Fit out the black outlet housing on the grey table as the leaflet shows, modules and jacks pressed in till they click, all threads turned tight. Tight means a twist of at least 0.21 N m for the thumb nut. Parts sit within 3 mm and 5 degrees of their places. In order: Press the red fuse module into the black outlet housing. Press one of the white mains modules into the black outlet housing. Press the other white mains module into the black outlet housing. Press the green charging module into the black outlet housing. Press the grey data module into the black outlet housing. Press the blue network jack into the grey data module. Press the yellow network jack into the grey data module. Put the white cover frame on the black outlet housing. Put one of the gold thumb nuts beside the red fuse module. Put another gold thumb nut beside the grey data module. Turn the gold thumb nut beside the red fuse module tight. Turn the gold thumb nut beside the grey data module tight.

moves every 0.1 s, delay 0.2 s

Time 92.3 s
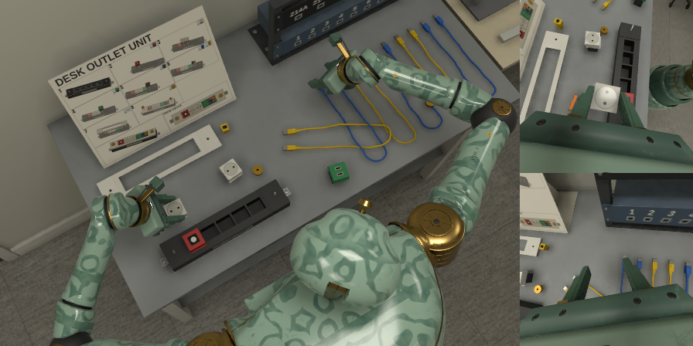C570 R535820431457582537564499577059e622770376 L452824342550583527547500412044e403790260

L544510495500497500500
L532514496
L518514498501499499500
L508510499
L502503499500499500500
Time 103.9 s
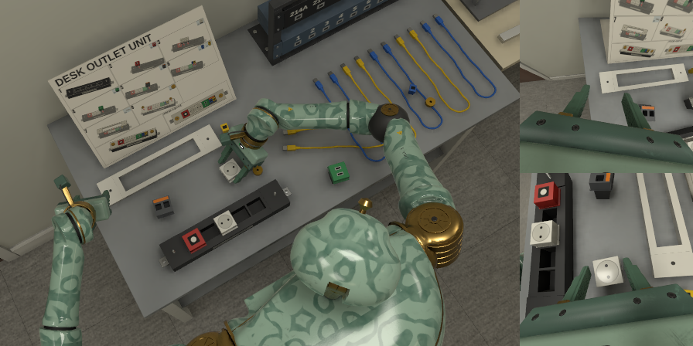C570 R475848374455582465439500579059e571790383 L394820350490582556598500518059e401786248

hold
R500499500500500500471
hold
hold
hold
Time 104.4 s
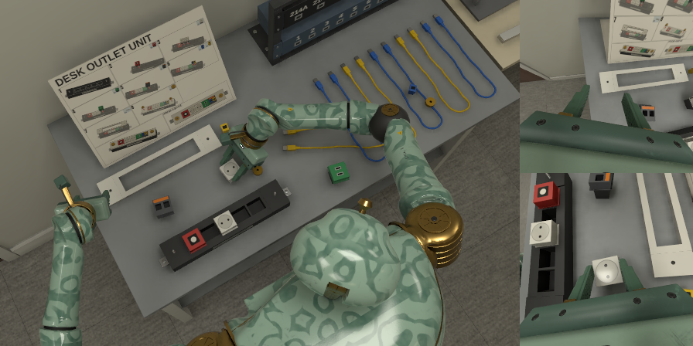C570 R475848374454582465440500580044e571790383 L394820350490582556598500518059e401786248

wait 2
R501488499
R500476499
R500463498500501500500
R498457494500502500500
R494462480500503500500
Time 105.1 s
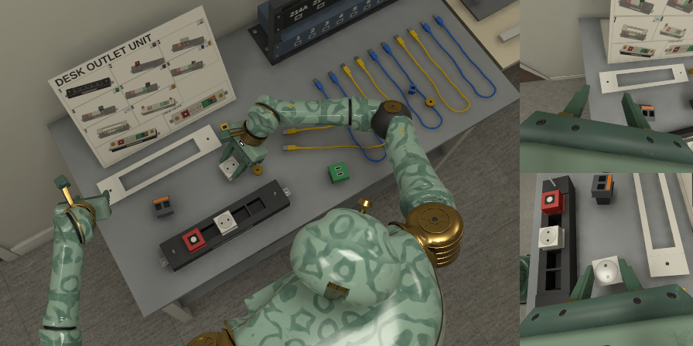C570 R475839374454582466440500580044e572785385 L394820350490582556598500518059e401786248

R489473464500503500500
R486485454500503500500
R485492451500503501500
R486497449499503501500
R486499450499503500500
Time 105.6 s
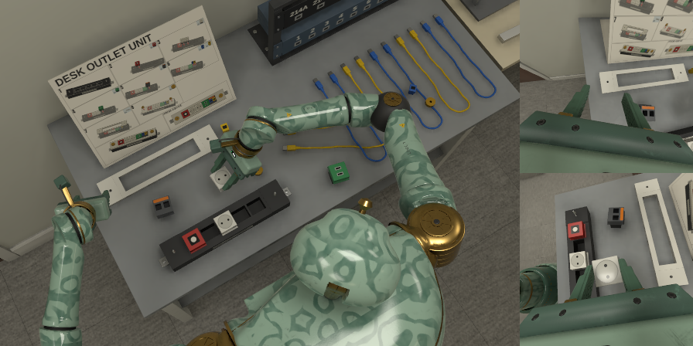C570 R469827356452582469445499584044e568781385 L394820350490582556598500518059e401786248

R487502453500503500500
R488506458500502500500
R492511470500502500500
R496513483
R499509493
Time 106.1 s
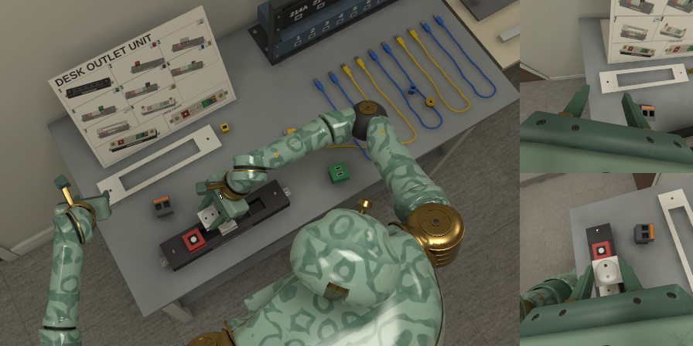C570 R463829334451582471449500586044e556785381 L394820350490582556598500518059e401786248

R500503498
hold
hold
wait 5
R500506500500500501500
R500514500500499501500
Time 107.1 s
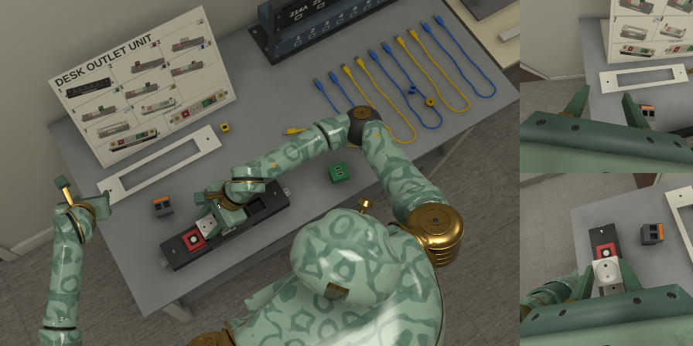C570 R462831332450582471449500586044e555786380 L394820350490582556598500518059e401786248

R500518500
R500517500
R501514499
R501510499
R501506500
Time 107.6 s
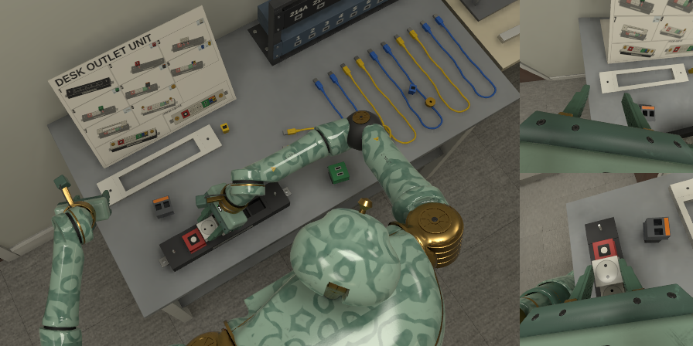C570 R462840332450582471449499586044e556791379 L394820350490582556598500518059e401786248

R500502500
hold
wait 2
R501502500
R500504500
R500505500
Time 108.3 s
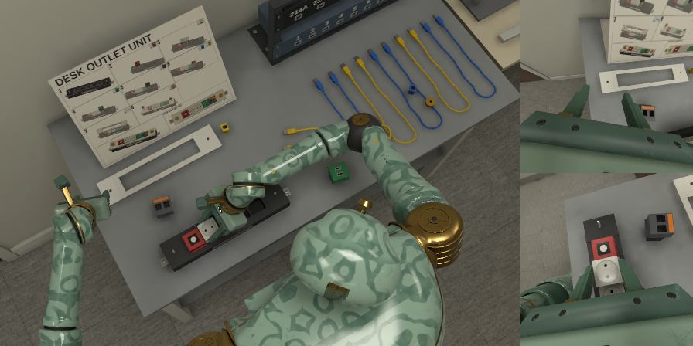C570 R462841332450582471449499586044e556792378 L394820350490582556598500518059e401786248

R500505500
R501506500
R501506500
R501506500
R500505500
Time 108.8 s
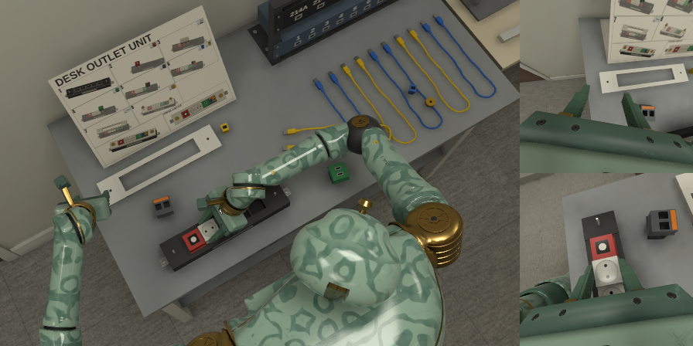C570 R462844332450581471449499586044e556794378 L394820350490582556598500518059e401786248

R500505500
R501507500
R501510500
R501512500
R501514500
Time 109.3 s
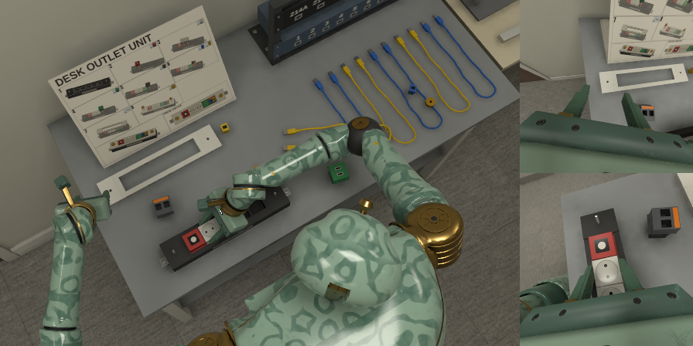C570 R462845332449581471449499586044e557795377 L395820350490582556598500518059e401786248

R501516500
R501519500
R500500500500500499500
R500500500501500498500
R500500500
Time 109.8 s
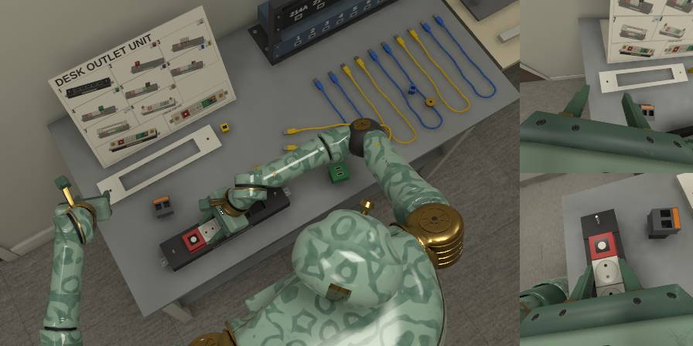C570 R462846332448580470448498586044e557795377 L395820350489582556598500518059e401786248

hold
hold
hold
R501499500501501498500
R501498500
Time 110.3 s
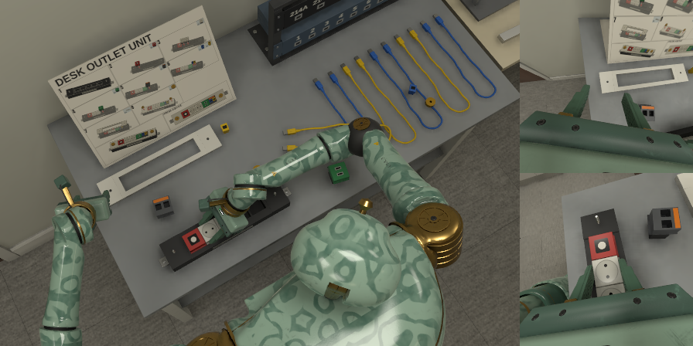C570 R462846332448580470448499586044e557795377 L394820350490582556598500518059e401786248

R501498500501501498500
hold
hold
R501499499500500500500
hold
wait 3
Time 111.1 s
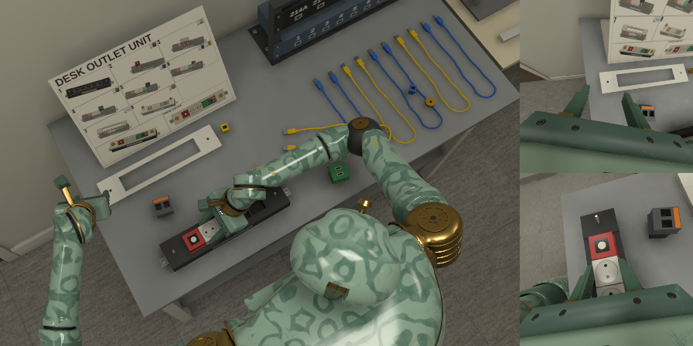C570 R462846332449581470448499586044e557795377 L394820350490582556598500518059e401786248

hold
hold
hold
R501499500500500500515
hold
R501498500501501499500
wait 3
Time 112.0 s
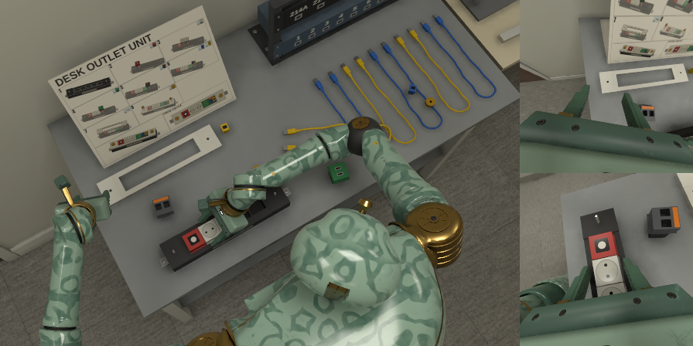C570 R462845332450582471449499586059e556794377 L394820350490582556598500518059e401786248

R500496500
R500485500500501500500
R501474503500503500500 L503500501500501500500
R506469516500508500500 L515499505500504500500
R512471531500513500500 L529499511500508500500
R518477543500516500500 L543498517500513500500
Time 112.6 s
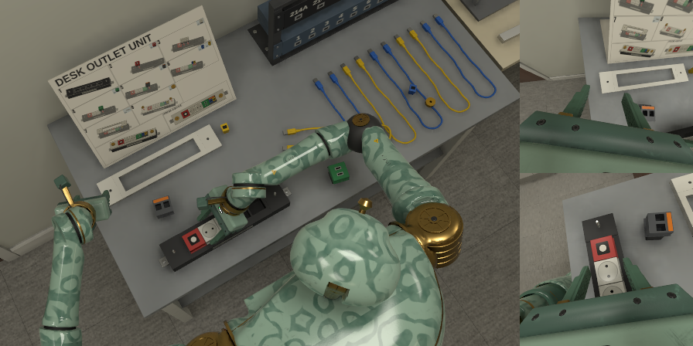C570 R462838334449582473452499588059e558790380 L395821350490582556599500517059e401787248

R521482549500516500500 L553498520501516500500
R523484552500516500500 L557499520501517500500
R525486551500516499500 L557499520501517500500
R527488551500516499500 L558499519500518500500
R528489551500516500500 L558500518500519500503
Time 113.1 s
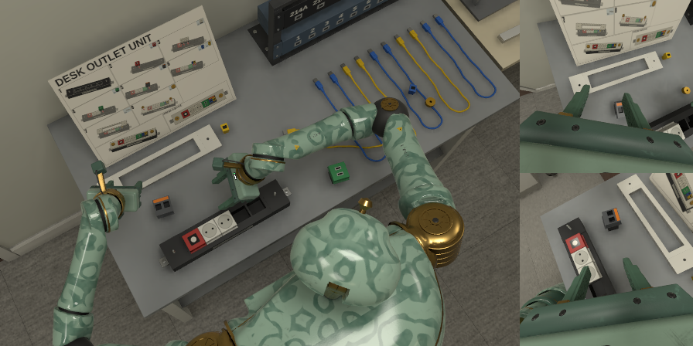C570 R473827358443582489479499598059e575783386 L420820359505582557600500491059e403791260

R530490550500516500500 L558501517501520500500
R532490548500516500500 L557501515501519499500
R534491548501516500500 L556501513500518499500
R535493547501516499500 L556502512500517500500
R537495546500516499500 L557502511501516500500
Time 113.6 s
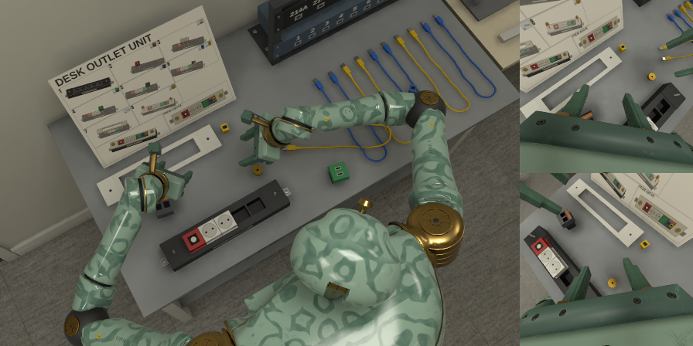C570 R489822384443582505508499600059e595779385 L451821368524581553591500458062e409794277

R539495544500515500500 L558503509501514499500
R541496542500514500500 L558504508500513499500
R542497542500514500500 L559505506500514500500e526508530
R543499541500516499500 L559506503501515500500
R543499539501517499500 L559507500501515499500
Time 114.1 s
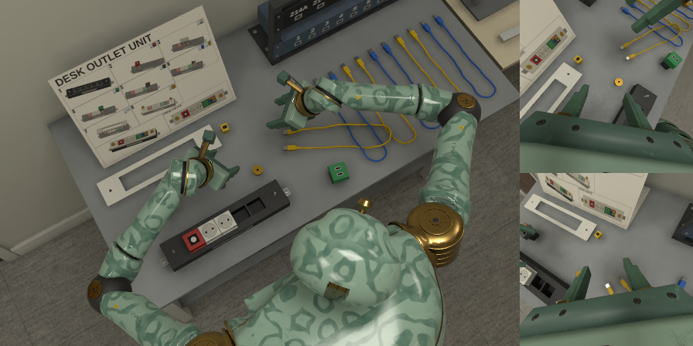C570 R509819408447582521535499594059e611775381 L481823374538581544576500435062e421797294

R543499537501517500500 L558508497500515499500
R542500535500516500500e519492491 L558509495500516500503
R533500527500512500500 L558510495501517500500
R522500518500508500500 L556510496501517499500
R511500508 L551511496500516499500
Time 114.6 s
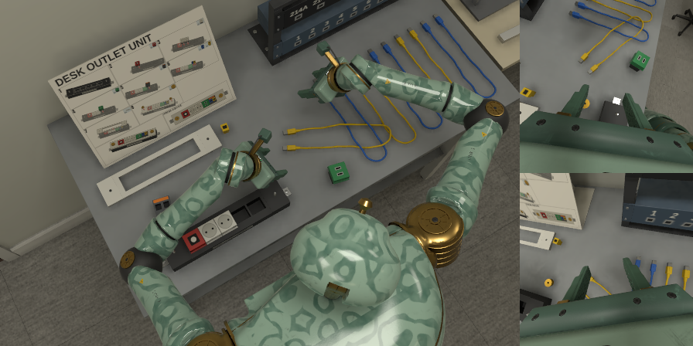C570 R531819428455582535561499579059e622772376 L512827373549581532554500416065e437799307

L542513496500515499500
L529517496500511499500
L517517498501507499500
L508511498501504500500
hold
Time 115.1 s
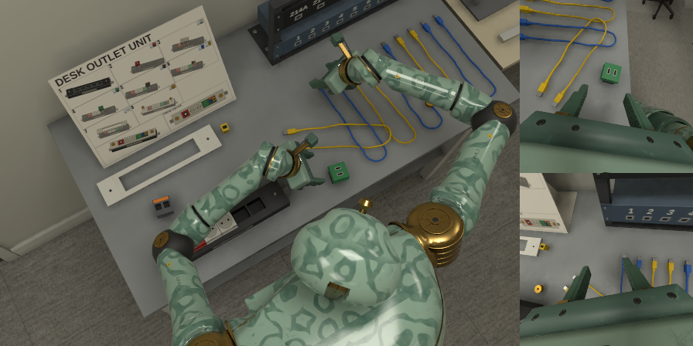C570 R535820431457582537564500576059e623772375 L535836371557580518530500405065e450801313

hold
L499499500
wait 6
L499500499
R500499500
hold
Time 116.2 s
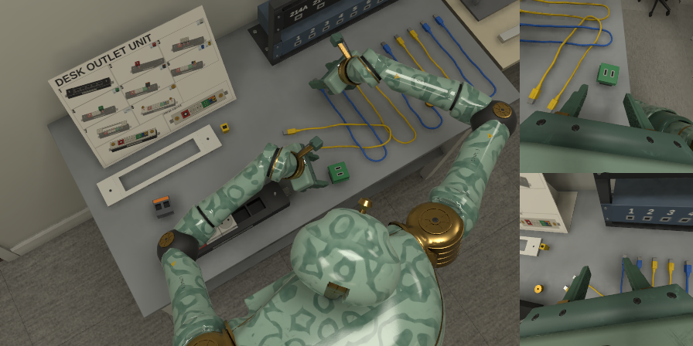C570 R535820431457582537564499577059e623772375 L535837371557580518529500404065e450802313

hold
L502500500
L509502502
L517506504
L524510507e526505504
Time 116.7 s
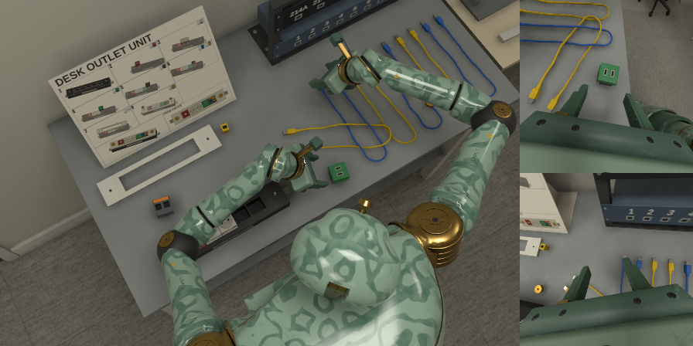C570 R535820431457582537564499577059e623772375 L537837371557580518529500404065e452802313

L527512508
L524513506
L518514504500499500500
L511514503
L507513502
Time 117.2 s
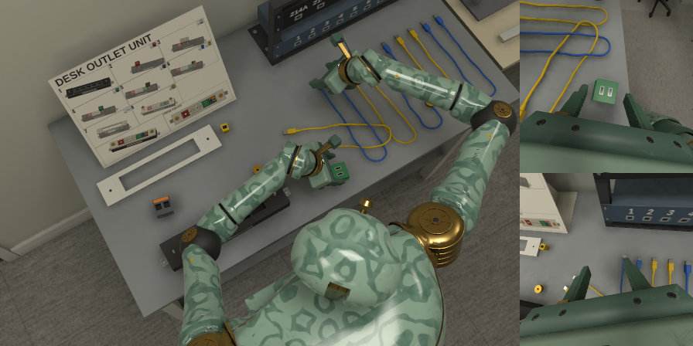C570 R535820431457582537564499576059e623772375 L548844374557580517529500404065e465804315

L503508500
hold
hold
hold
hold
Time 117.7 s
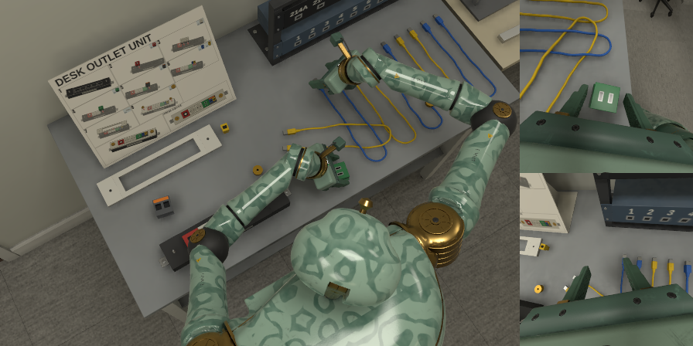C570 R535820431457582537564499577059e623771375 L550848375557580518530500404065e467805315

hold
hold
L501502500500501500500
L502505500500502500494
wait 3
L500499500501500500471
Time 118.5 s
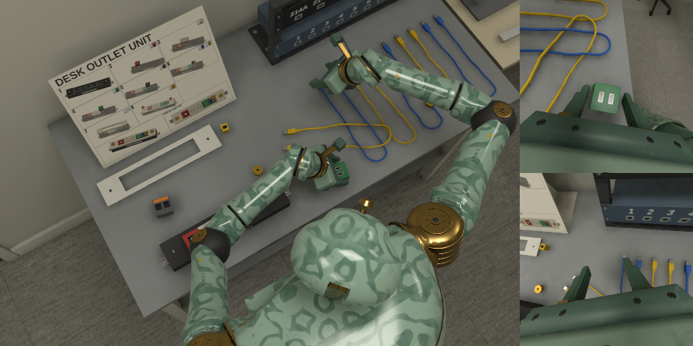C570 R535820431457582537564499577059e623771375 L551849375557580516528500404059e468805315

hold
L500500499500500500500
hold
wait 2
L500487500
L500472500
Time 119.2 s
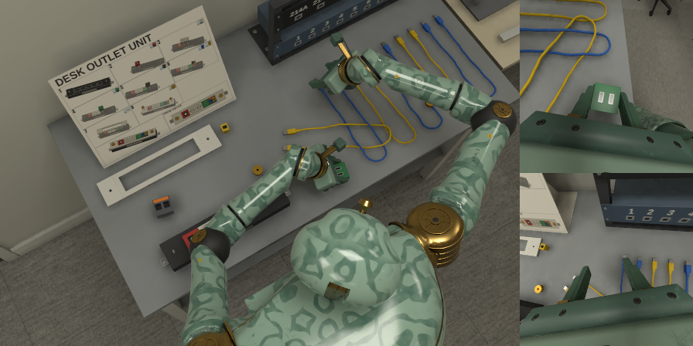C570 R535820431457582537564499577059e623771375 L551849375557580517528500404044e468805315

L497458497500498500500
L492453493500496500500
L479459483500496500500e470491499
L467471473499496500500
L459484467499496500500
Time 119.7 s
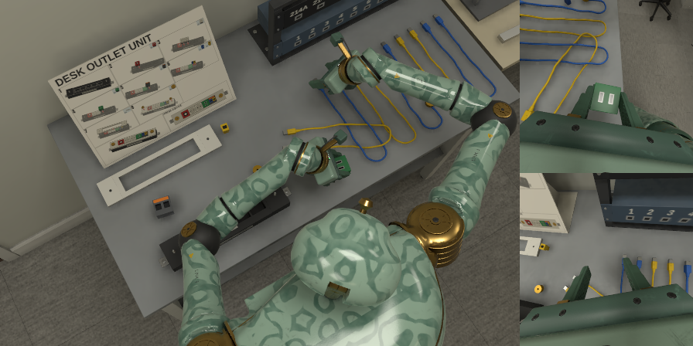C570 R535820431457582537564500577059e623771375 L546830372556580520532501405044e459799317

L456491465499496500500
L454495464499496500500
L454496466499496500500e456506466
L452497469499496500500e458505463
L450499473500496500500
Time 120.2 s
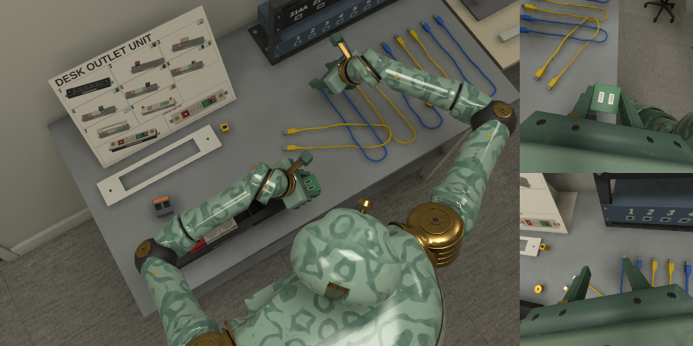C570 R535820431457582537564500577059e623771375 L523824354555580524540500408044e434801304

L447501480500496500500
L445503487499496500500
L445507495499496500500
L450511500500496500500
L463516502500496500500
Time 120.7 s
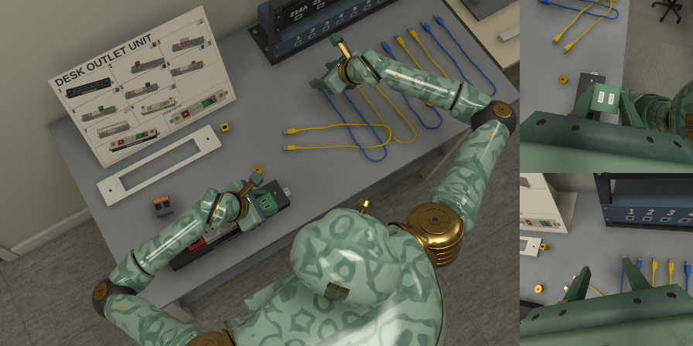C570 R535819431457582537564499577059e623772375 L496825346553580528547500412044e415799283

L479517502
L491512501
hold
hold
hold
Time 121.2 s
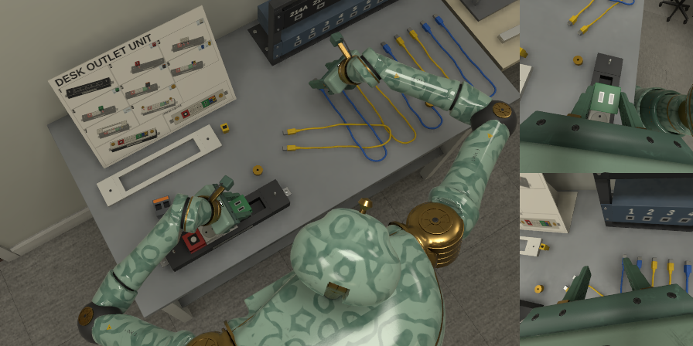C570 R535820431457582537564499577059e623772375 L485832347552580530550500413044e412800275

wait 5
L500507500500499500500
L500514500
L500518500
L500518499
L500515499
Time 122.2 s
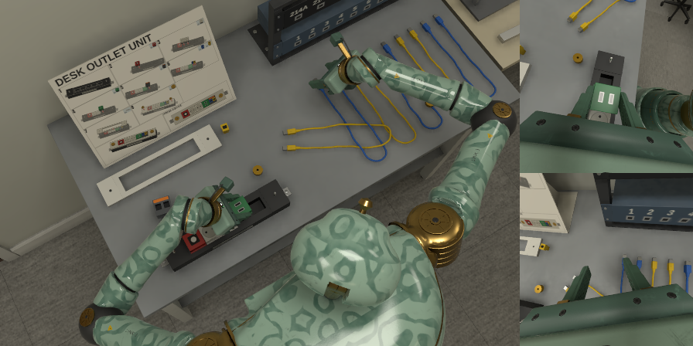C570 R535820431457582537564499577059e623772375 L485837347552580530551500414044e412802273

L500510499
L500506499500500501500
L500502500
hold
hold
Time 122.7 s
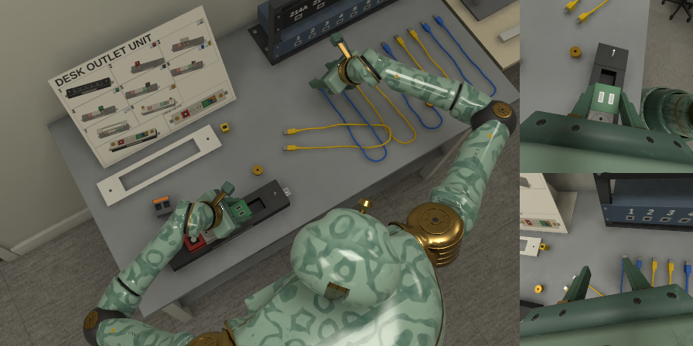C570 R535820431457582537564499576059e623772375 L485842347551580530551500414044e413804272

hold
L500502500
L500504500
L500506500
L500505500
L499505500
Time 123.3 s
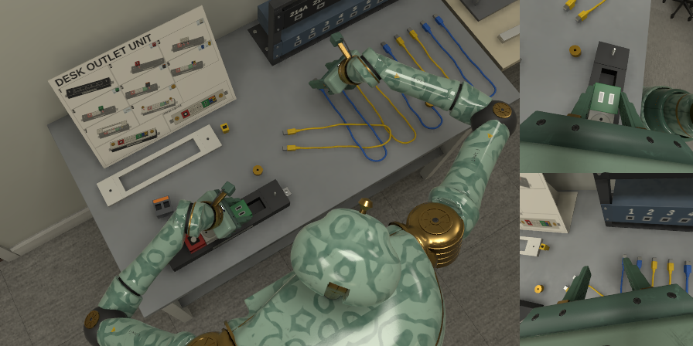C570 R535820431457582537564499577059e623772375 L485843347551580530551500414044e414804272

L499505499
L500506500
L500506500
L500505500
L499505500
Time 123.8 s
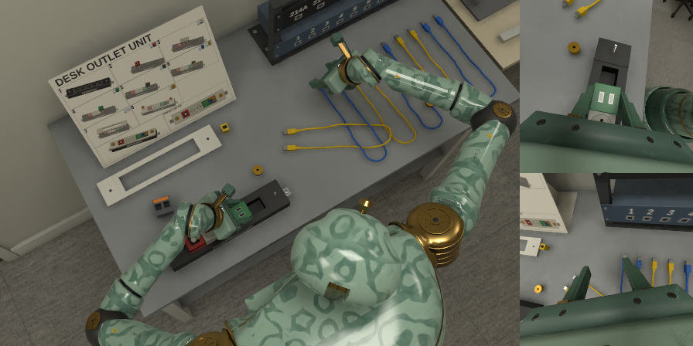C570 R535820431457582537564499577059e623772375 L485846347551580530551500414044e414806272

L499506500
L499509500
L499511500
L499513500
L499515500
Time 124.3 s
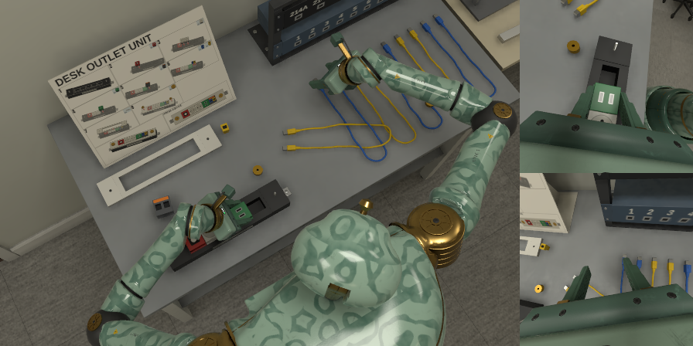C570 R535819431457582537564499577059e623772375 L485847347552580530550500414044e415806271

L499500501500500500500
L499500500499500501500
hold
hold
hold
